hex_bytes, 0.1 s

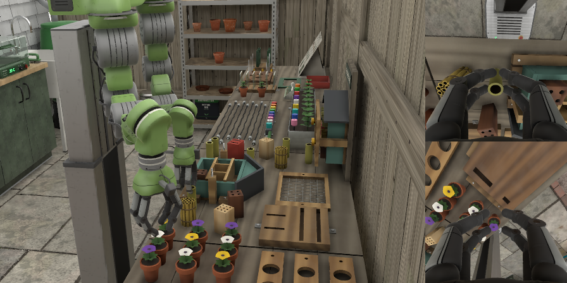R -142 563 962, 1 100 0, -83 1 -56, 20, tips 19 -18 147, 18 18 147, -18 18 146, -18 -18 147. L -106 689 1415, 0 100 0, 19 0 98, 3, tips 18 12 143, 18 -7 141, -18 -20 146, -18 19 146. Base. Camera 771, -1 35 94, 100 3 0

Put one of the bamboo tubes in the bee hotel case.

800800800800800800D73800800800800800800800800800800800800800800796800800800F9C800800800800800800800800800800800800800800800
